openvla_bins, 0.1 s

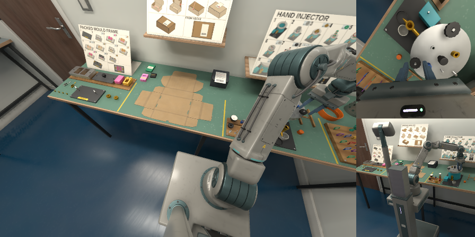R 652 -46 602, 0 53 85, -57 -70 43, 37. Base. Camera 635, 0 -53 -85

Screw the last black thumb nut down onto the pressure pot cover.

123 124 121 128 121 117 87 128 128 128
